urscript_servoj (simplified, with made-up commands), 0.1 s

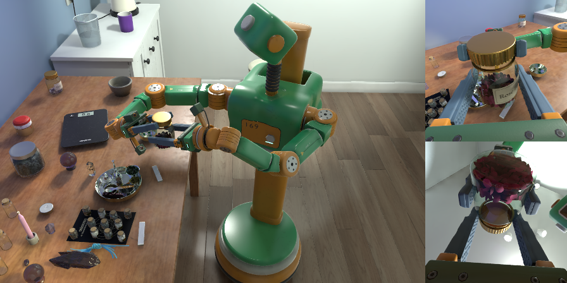R joints 89 74 -95 74 30 88 82, 377 -211 254, 9 87 48, -99 11 -1, 51. L joints 79 -13 -34 64 -94 69 -32, 376 -221 206, -7 -96 -28, -100 7 -1, 60. Torso joints 562. Camera 1015 269 812, -69 -35 -63, -45 90 -1
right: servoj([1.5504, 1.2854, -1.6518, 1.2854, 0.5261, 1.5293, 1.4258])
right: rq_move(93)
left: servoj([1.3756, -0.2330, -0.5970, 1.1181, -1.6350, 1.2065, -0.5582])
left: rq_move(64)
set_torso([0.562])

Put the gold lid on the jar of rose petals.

right: servoj([1.5508, 1.2860, -1.6514, 1.2874, 0.5272, 1.5288, 1.4256])
right: rq_move(124)
left: rq_move(96)
